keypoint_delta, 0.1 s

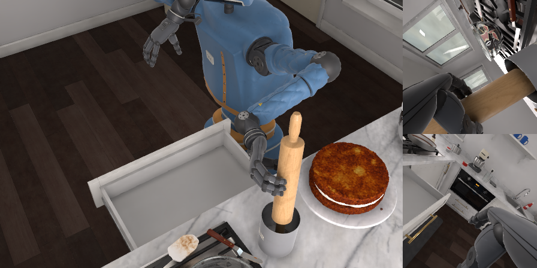R -149 927 1267, -1 100 0, -85 -1 -52, 96, tips 17 -13 122, 29 106 123, 6 107 125, -18 107 121. L 200 883 660, 78 8 -62, 60 16 78, 49, tips 17 -12 124, 26 -78 125, 6 -78 124, -15 -78 121. Camera 1291, -1 73 69, 100 2 0

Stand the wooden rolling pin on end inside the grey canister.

R500500500500499501500500501 L500520501492500488510506511t500468493i499518497m500510498r500504499
